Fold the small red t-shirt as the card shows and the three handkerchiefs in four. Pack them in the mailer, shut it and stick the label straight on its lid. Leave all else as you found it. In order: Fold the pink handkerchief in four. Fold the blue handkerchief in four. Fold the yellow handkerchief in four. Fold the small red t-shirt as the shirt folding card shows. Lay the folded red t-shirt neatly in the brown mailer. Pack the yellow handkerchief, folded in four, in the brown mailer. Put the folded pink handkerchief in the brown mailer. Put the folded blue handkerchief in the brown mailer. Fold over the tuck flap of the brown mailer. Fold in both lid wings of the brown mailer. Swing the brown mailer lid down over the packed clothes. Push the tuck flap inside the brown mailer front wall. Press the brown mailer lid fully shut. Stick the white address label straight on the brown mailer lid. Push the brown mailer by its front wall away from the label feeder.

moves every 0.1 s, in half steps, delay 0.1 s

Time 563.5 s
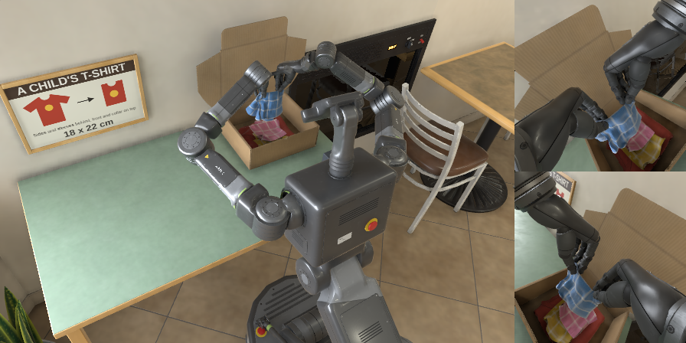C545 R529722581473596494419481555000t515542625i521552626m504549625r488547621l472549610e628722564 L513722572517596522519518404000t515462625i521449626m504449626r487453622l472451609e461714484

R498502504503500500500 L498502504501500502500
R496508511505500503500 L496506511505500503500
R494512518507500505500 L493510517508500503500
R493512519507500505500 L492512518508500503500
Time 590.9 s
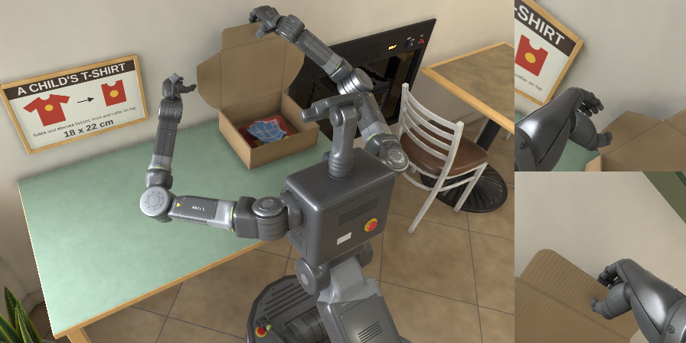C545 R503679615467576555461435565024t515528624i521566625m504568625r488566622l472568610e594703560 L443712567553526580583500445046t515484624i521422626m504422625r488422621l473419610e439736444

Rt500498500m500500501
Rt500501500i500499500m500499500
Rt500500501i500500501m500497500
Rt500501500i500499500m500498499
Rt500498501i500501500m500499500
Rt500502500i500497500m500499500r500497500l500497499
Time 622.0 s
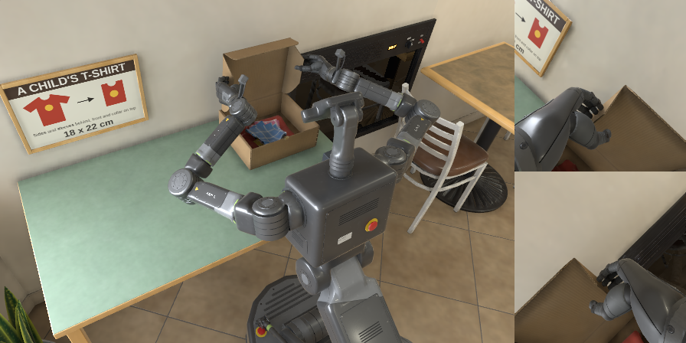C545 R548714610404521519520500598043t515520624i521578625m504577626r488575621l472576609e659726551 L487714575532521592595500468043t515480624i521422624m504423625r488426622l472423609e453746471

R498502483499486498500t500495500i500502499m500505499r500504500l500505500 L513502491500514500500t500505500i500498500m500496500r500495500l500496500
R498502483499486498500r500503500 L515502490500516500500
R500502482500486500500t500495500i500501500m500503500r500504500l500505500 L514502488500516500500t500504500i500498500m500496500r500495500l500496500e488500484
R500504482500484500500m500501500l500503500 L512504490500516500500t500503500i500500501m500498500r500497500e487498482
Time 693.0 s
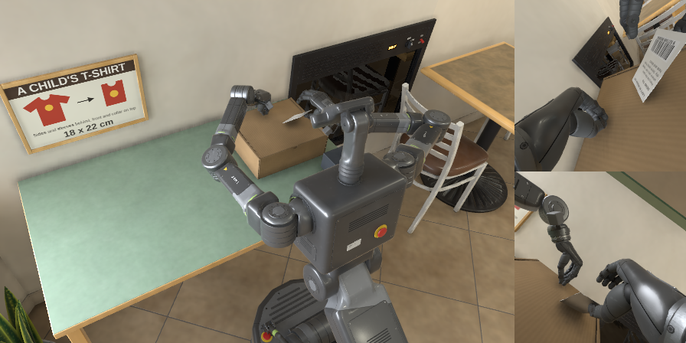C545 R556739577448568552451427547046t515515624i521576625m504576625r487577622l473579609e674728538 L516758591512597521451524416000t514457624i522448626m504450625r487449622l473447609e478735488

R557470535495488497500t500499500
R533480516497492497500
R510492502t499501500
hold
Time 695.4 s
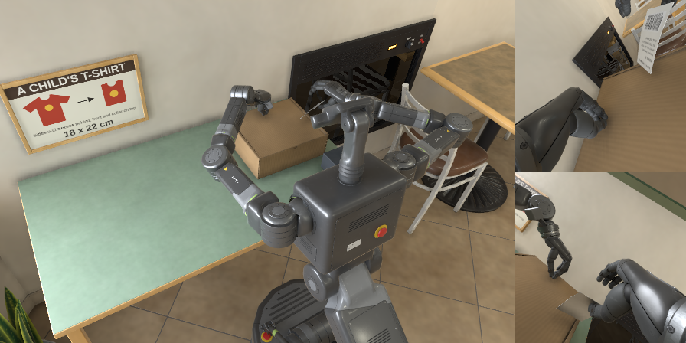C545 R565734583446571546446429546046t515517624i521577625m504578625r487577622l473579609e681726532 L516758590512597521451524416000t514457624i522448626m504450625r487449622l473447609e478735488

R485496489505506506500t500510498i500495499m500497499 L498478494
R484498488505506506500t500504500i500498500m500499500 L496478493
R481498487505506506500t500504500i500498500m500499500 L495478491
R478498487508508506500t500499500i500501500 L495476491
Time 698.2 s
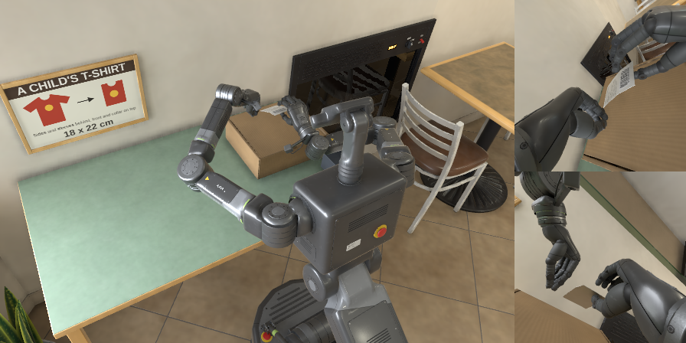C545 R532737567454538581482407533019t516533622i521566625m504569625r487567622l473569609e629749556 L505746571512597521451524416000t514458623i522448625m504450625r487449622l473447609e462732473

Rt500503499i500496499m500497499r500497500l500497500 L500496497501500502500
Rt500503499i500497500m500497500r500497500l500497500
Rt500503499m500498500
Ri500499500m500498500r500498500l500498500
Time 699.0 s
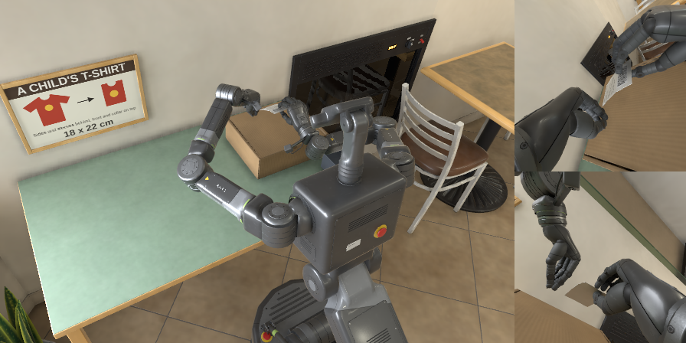C545 R531737567454538581482407533007t516539621i521560624m504563624r487560622l473562609e629749556 L505745571512597521451524417000t515457623i522448625m504450625r487449622l473447609e462732473

Rt500502500l500498500
Ri500498500m500498500r500498500
Rt500502500m500498500r500498500l500498500
Ri500498500m500498500r500498500
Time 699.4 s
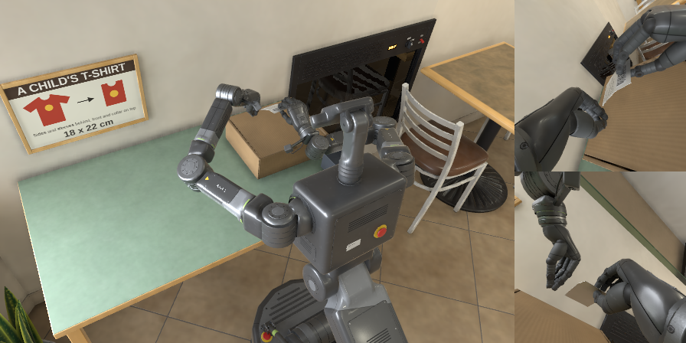C545 R531737567454538581482407533003t517541621i521557624m504561624r487558622l473560609e629749556 L505745571512597521451524417000t515457624i522448626m504450625r487449622l473447609e462732473

Rt499502500m500498500r500498500l500498500 Lt500497499
R500502497t499502500i500498500m500498500r500498500l500498500
R502506499502500499500e500498500
R500512500t500503499i500497499m500498499r500498500l500498500
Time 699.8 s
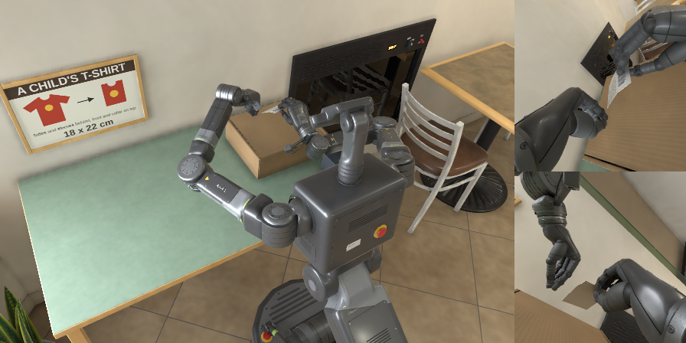C545 R531738567454538581482407533000t516543622i521556624m504558624r487556622l473558609e629749556 L505745571512597521451524417000t515457624i522448626m504450625r487449622l473447609e462732473

R500514500
R500518500t500501500i500498500m500499500l500498500
R498520501t500499501i500499500r500499500 L500498497
R497522503
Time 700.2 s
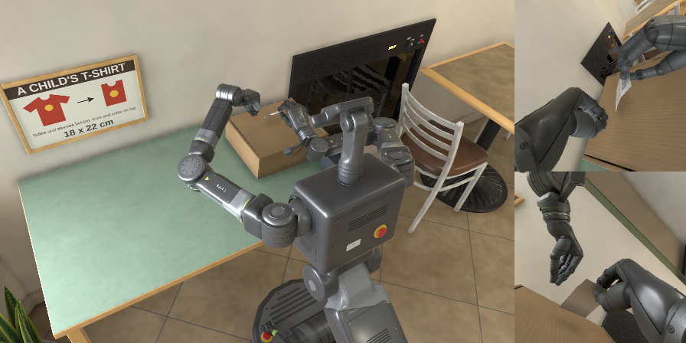C545 R531741568455538581482407533000t516543622i521556625m504558624r487554622l473556609e630751555 L505745571512597521451524417000t515457624i522448626m504450625r487449622l473447609e461732473

R498522501t500499501r500499500
R500522497499500498500t500498500i500501500r500499500l499499500e500504497
R505522493495502497500t500498501i500501501m500500501
R508520488493502495500t499497501
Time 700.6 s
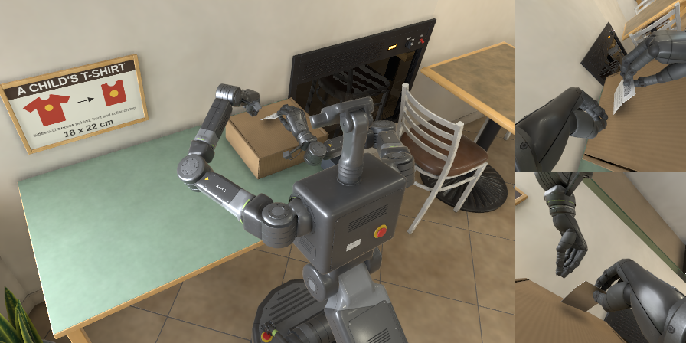C545 R531747568455539581481408534000t516541623i521555624m504557624r487553622l472555609e630752554 L505745571512597521451524417000t515457624i522448626m504450625r487449622l473447609e462732473

R508518485492500494500
R507514486490500495500m500499500r500499500l500499500
R505512490490500495500
R503510492492500497500r500499500
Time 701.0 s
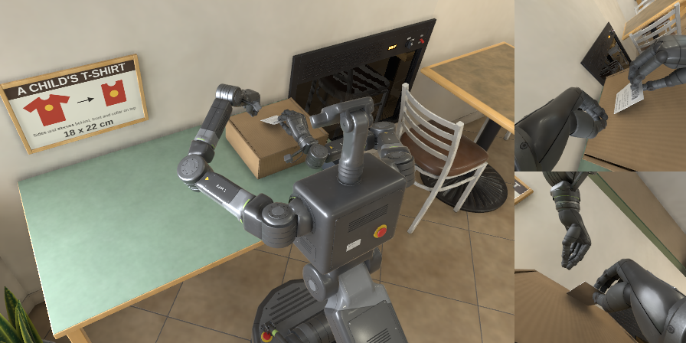C545 R533751566457545578478411540003t515538624i521556625m504557625r487552622l472554609e630754554 L505746571512597521451524417000t515457624i522448626m504450625r487449622l473447609e462732473

R505508493493500495500
R502506493493500495500
R502504496493500495500
R502502496495500497500
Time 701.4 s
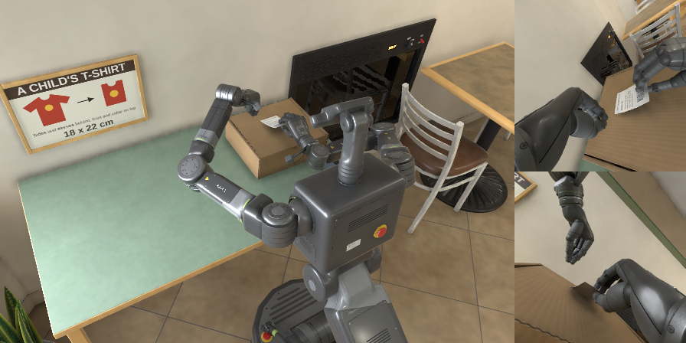C545 R533753565459551575475414544003t515538624i521556625m504556625r487552622l472554609e630754554 L505746571512597521451524417000t515457624i522448626m504450625r487449622l473447609e462732473

R500500497496500498500
R500498497496500498500
hold
hold
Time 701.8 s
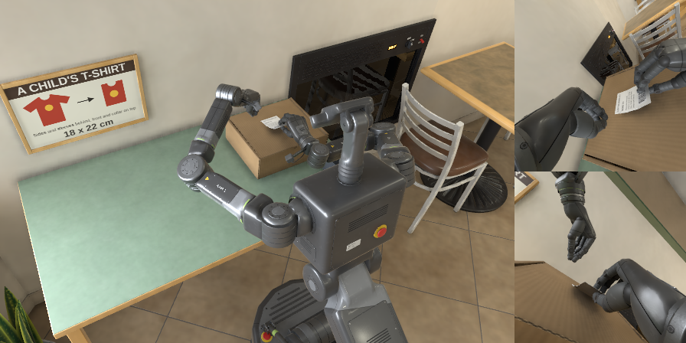C545 R534754564459554573473416547003t515538624i521556625m504556625r487552622l472554609e630754554 L505746571512597521451524417000t515457624i522448626m504450625r487449622l473447609e462732473

L502498499
R502500499499500498500 L507498502499502498500
R502500499496500498500 L512498505497506497500
R500500500496500498500 L518500508497508497500
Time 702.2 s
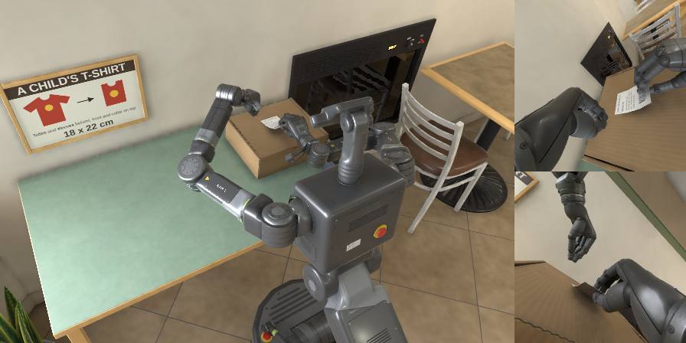C545 R534754564460555573473417548003t515538624i521556625m504556625r487552622l472554609e630754554 L506746572513597520450524417000t515457624i522448626m504450625r487449622l473447609e463732474

R499498498495500497500e497490505 L520502511497508497500
R500498497493500495500 L522502513499508496500
R500498497493500495500 L523502514499510496500
R500500497492500497500 L525506513496512495500
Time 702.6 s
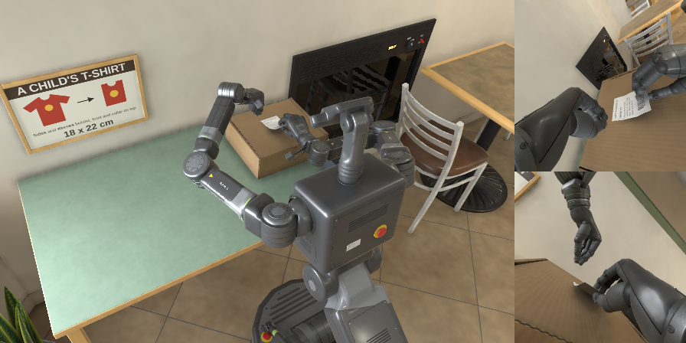C545 R534755565461560570471420552003t515538624i521556625m504556625r487552622l472554609e630752554 L510746575517597518445524420000t515457624i522448626m504450625r487449622l473447609e467733479

R500500497492498497500 L526508515496512495500
R500500500492498497500 L525510513498512494500
R500498500492500497500 L525510513498512494500
R500498500492502494500 L522510513496510495500
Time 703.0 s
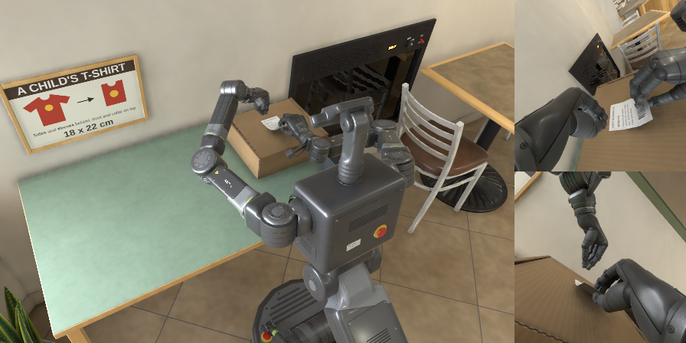C545 R534755565462565566468424557003t515538624i521556625m504556625r487552622l472554609e630751555 L516749578522597513439524425000t515457624i522448626m504450625r487449622l473447609e473733484

R499498498492500494500 L523510512496510495500
R499498498493500495500 L522512510496512495500
R499498498493500495500 L521514509496512495500
R500498500495500497500 L517514507497510497500
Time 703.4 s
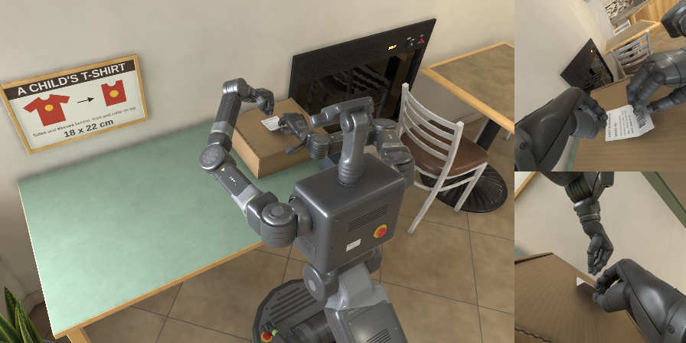C545 R534756565465570562466429561003t515538624i521556625m504556625r487552622l472554609e629750555 L521752581526596508434524429000t515457624i522448626m504450625r487449622l473447609e480733489

R500498500495500497500 L515514505497508497500
R499498498495500497500 L513512502497506497500
R499498498495500497500 L510510502497506497500
L506506500
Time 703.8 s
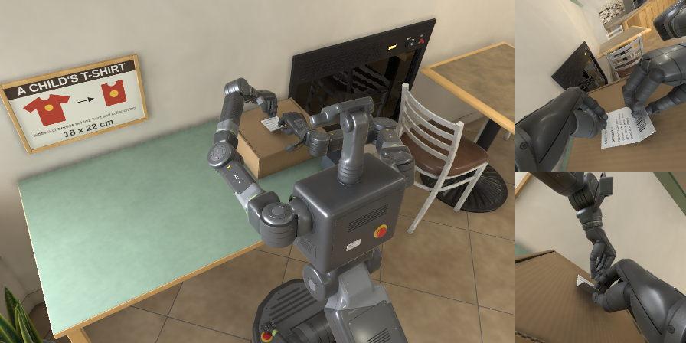C545 R534756565467574559464432564003t515538624i521556625m504556625r487552622l472554609e629749555 L524755582529596504430524433000t515457624i522448626m504450625r487449622l473447609e485734492

hold
hold
hold
L499500496
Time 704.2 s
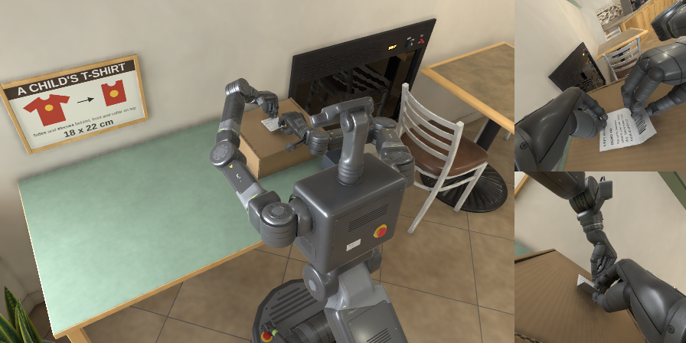C545 R534756565467574558464433565003t515538624i521556625m504556625r487552622l472554609e629749555 L525756582529596503430524433000t515457624i522448626m504450625r487449622l473447609e485734492

L499506496
L499512493
L499514493
L500510494
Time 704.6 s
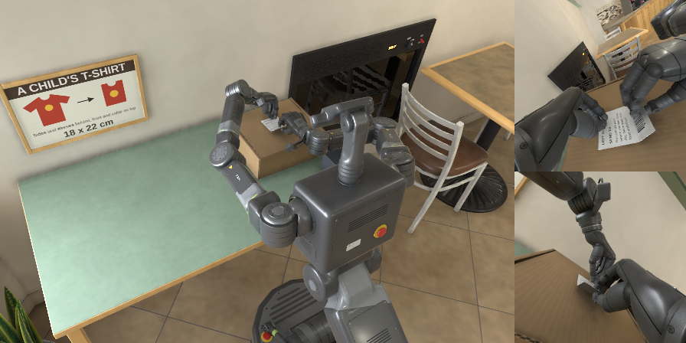C545 R534756565467574558464433565003t515538624i521556625m504556625r487552622l472554609e629749555 L524758582529596503430524433000t515457624i522448626m504450625r487449622l473447609e484736491

L500508497
Lt501492497i499505498m500502499
Lt502487495i499508497m500503499
Lt502487495
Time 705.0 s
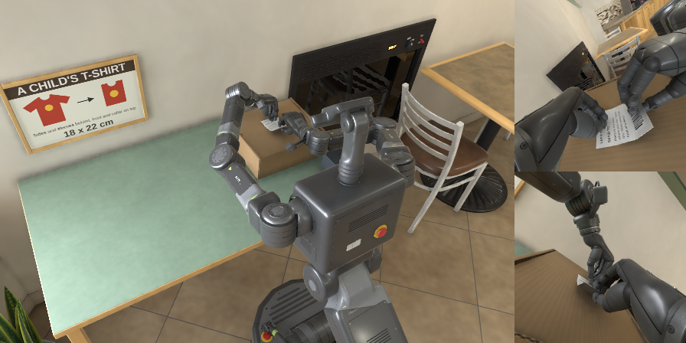C545 R534756565467574559464433565003t515538624i521556625m504556625r487552622l472554609e629749555 L525759582529596504430524433000t515457623i522448625m504450624r487449622l473447609e484736491

L499506496i499508497m500503499
Lt502487496i498509497
hold
Lt501496499i499504499m500501500
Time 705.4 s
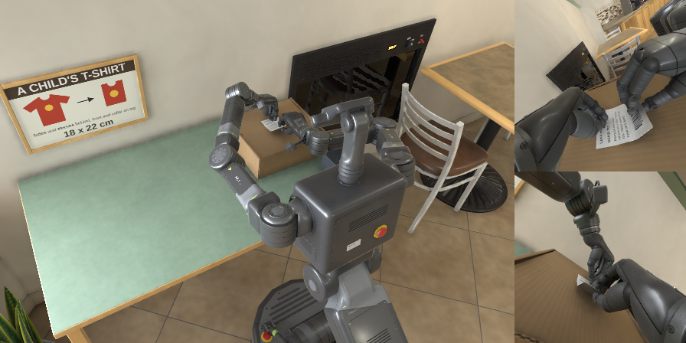C545 R534756565467574558464433565003t515538624i521556625m504556625r487552622l472554609e629749555 L525759582529596504429524433000t514455623i522448626m504450624r487449622l473447609e484736491

L499508498t501499499i500503499m500500501
Li500503499
Lt500498499
L497506497t501492497i499505498m500501500
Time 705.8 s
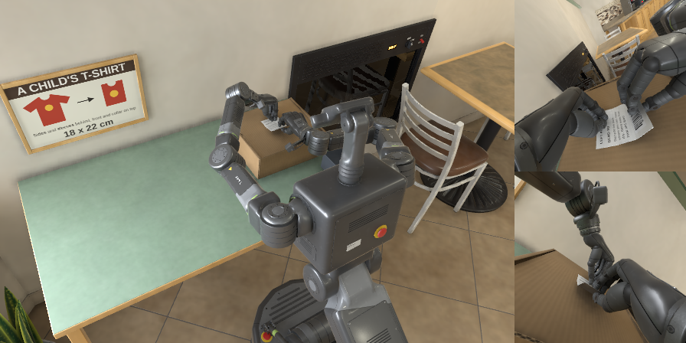C545 R534756565467574559464433565003t515538624i521556625m504556625r487552622l472554609e629749555 L525759582529596504430525433000t515457624i522448626m504451624r487450622l473447609e484736491

Lt502487495i499508497m500502499
Lt502486495i499508497m500503499
Li498509496
L497508497
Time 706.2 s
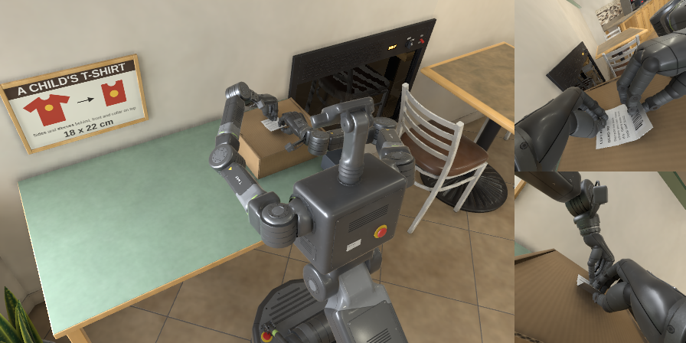C545 R534756565467574558464433565003t515538624i521556625m504556625r487552622l472554609e629749555 L525759582529596504429524433000t515455623i522448626m504450624r487450622l473447609e484736491

hold
Li499509497
L497506497
Lt502492497i500507497m500502500
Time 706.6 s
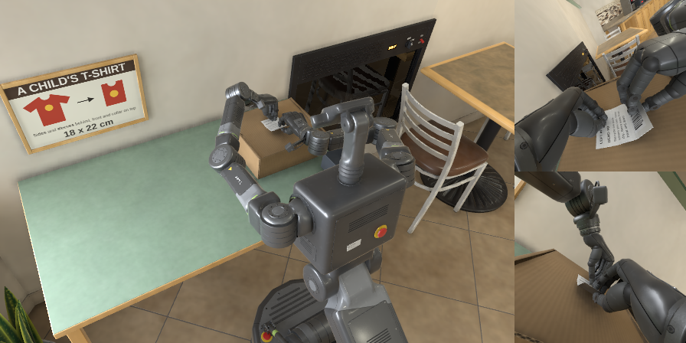C545 R534756565467574558464433565003t515538624i521556625m504556625r487552622l472554609e629749555 L525759582529596504429525433000t514455623i521448626m504450624r487450622l473447609e484736491

Lt501499500i500503499m500500501
hold
Lt501499499
Li500503499
hold
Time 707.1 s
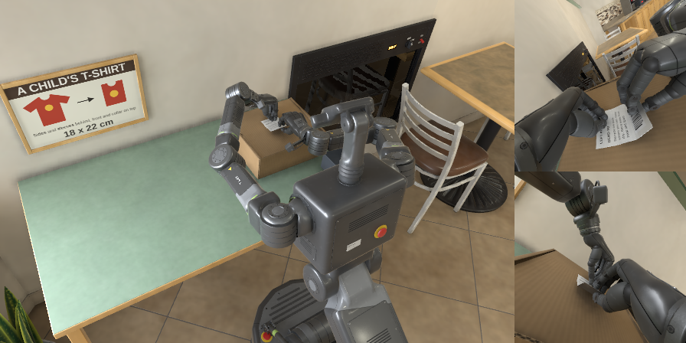C545 R534756565467574558464433565003t515538624i521556625m504556625r487552622l472554609e629749555 L525759582529596504429524433000t514457623i522448626m504451624r487449622l473447609e484736491

L497504497502500499500
L498502494503498497500
R499500498 L498498491506498498500
L498496489507498496500
R499500496 L498494486509498495500
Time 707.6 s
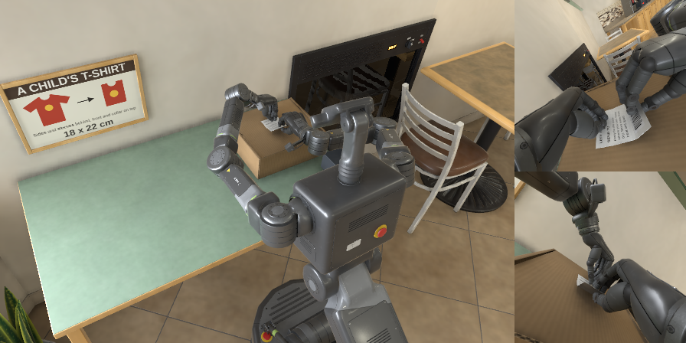C545 R534756565467574558464433565003t515538624i521556625m504556625r487552622l472554609e629749555 L525759581531595507430528434000t514457623i522448626m504450625r487449622l473447609e481739489

L497494481509498495500
L496496477512498495500
L495500470512498495500
R497500497 L495500470510500496500
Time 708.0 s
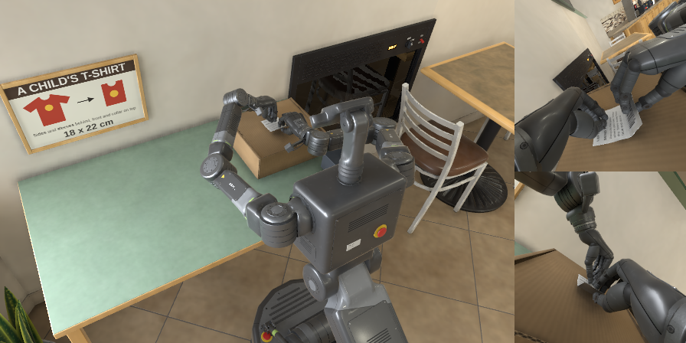C545 R534756565467574558464433565003t515538624i521556625m504556625r487552622l472554609e628750555 L524758578534593515433535435000t514457623i522448626m504450625r487449622l473447609e475745483

L500500473509500495500t500498499
R500500497 L504500478507498496500
R500500497 L507504481506498498500
L507502486503500497500
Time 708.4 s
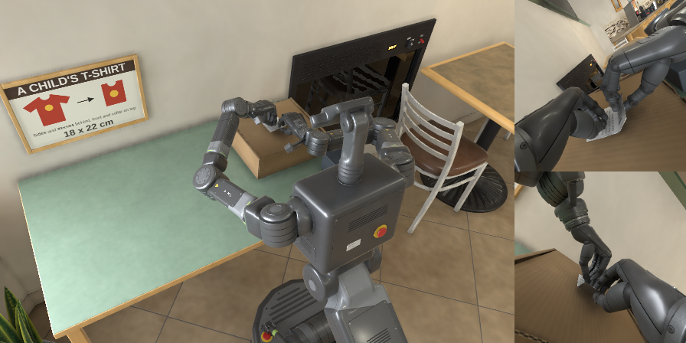C545 R533757565467574558464433565003t514538624i521556625m504556625r487552622l472554609e628750555 L524759573536591521434541437000t514457623i522448626m504450625r487449622l473447609e471750478

hold
L502500496502500499500
hold
hold
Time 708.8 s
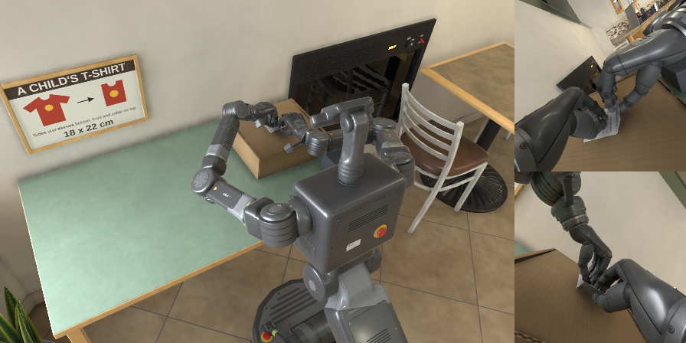C545 R533757565467574558464433565004t514538624i521556625m504556625r487552622l472554609e628750555 L525759572537590523435542437000t514457623i522448626m504450625r487449622l473447609e471751477

hold
hold
L499500498
L499504498
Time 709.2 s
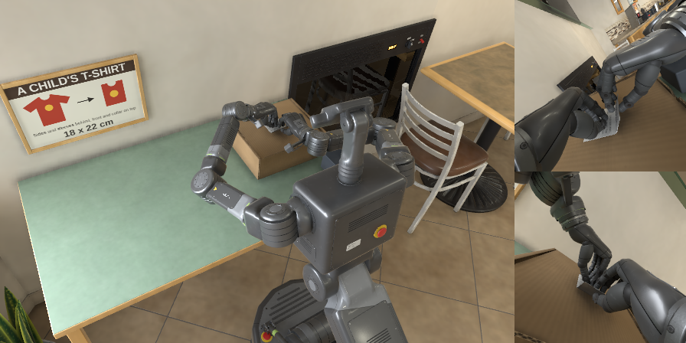C545 R533757565467574558464433565004t515537624i521556625m504556625r487552622l472554609e628750555 L525759572537590522435542437000t514457623i522448626m504450625r487449622l473447609e471751477

L500506497
L500508497t500495499i499503499m500501499
Lt501490497i499507497m500503498
L502508499t502488496i499508497m501504498
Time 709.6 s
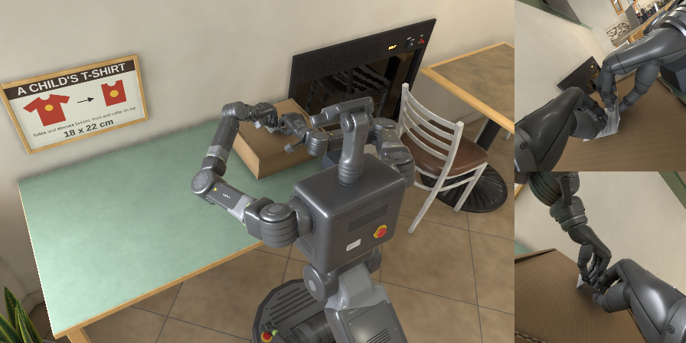C545 R533757565467574559463433565004t514537624i521556625m504556625r487552622l472554609e628750555 L525759572537590523435543437000t514456623i522448626m504449625r487449622l473447609e471751477

hold
L500508497
L500508497i498509497
Lt502489496i498510496
hold
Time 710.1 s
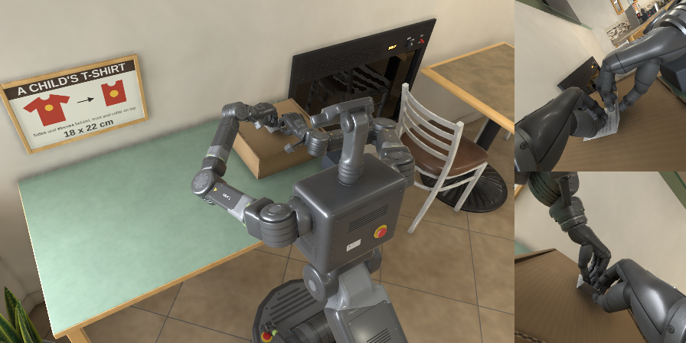C545 R533757565467574558463433565004t515537624i521556625m504556625r487552622l472554609e628750555 L525760572537590523435543438000t515454623i522448626m504450625r487449622l473447609e471751477

L500510497
hold
hold
hold
L502508499
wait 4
R502498496
hold
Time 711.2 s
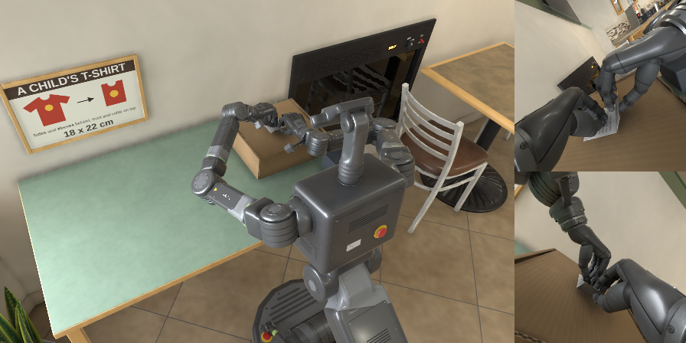C545 R533757565467574558463433565004t514537624i521556625m504556625r487552622l472554609e628750555 L525760572537590523435543438000t514454623i522448626m505450625r487449622l473447609e471751477

R503498495
R503496492l500499500
R503496492r500499500
hold
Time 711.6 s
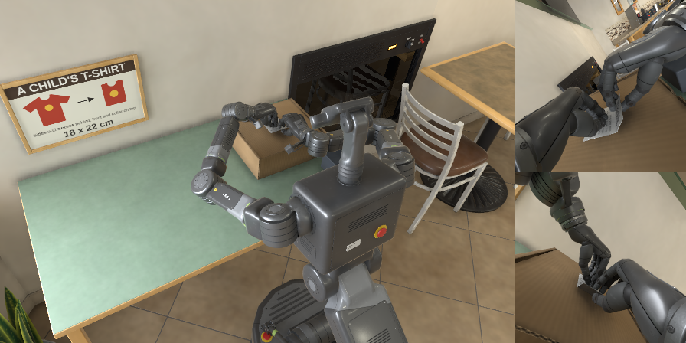C545 R534757564467574559464433565004t515537624i521556625m504556625r487552622l472553609e629750555 L525760572537590523435543438000t514454623i522448626m505450625r487449622l473447609e471751477

R503498495t500498500i500502500m500502500r500506499l500506500e500494503
R503498495r500506499e500494503
R503498495r500507500 L500510497
R503498495l500504500
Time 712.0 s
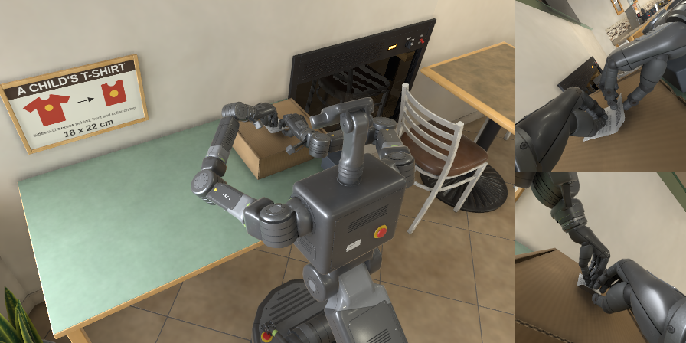C545 R534757563467574559464433565008t515535624i521558625m504558625r487558621l472558609e629749556 L525760572537590523435543438000t514454623i522448626m505450625r487449622l473447609e471752477

hold
R502498496
R503498495
R502498493
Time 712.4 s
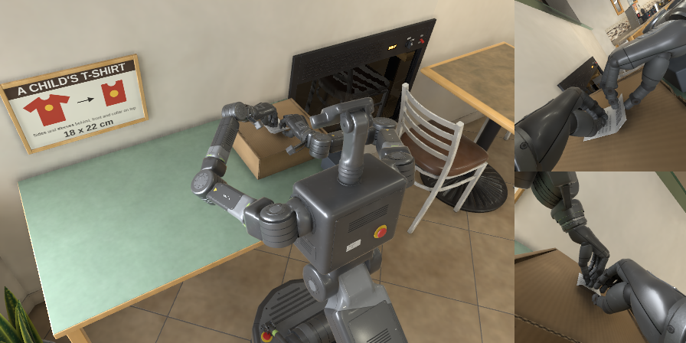C545 R535757562467574559464433565008t515535624i521558625m504558625r487559622l472561609e629750555 L525760572537590523435543438000t514454623i522448626m505449625r487449622l473447609e471752477

R502498493
R502498493
R503498495 L502508499
R503500495
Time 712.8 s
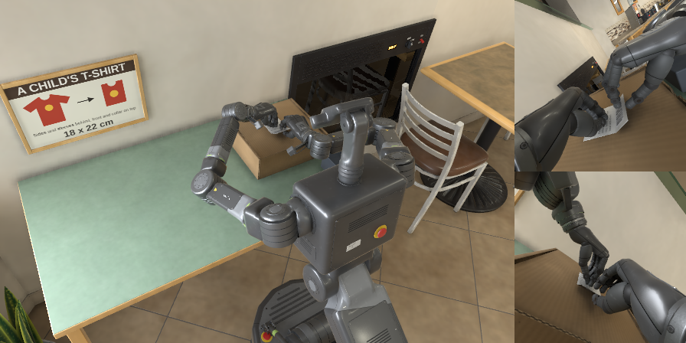C545 R536757561467574559463433565008t515535624i521558625m504558625r487559622l472561609e629750555 L525760572537590523435543438000t514454623i522448626m505450625r487449622l473447609e471752477

hold
R502498496 L500510497
hold
hold
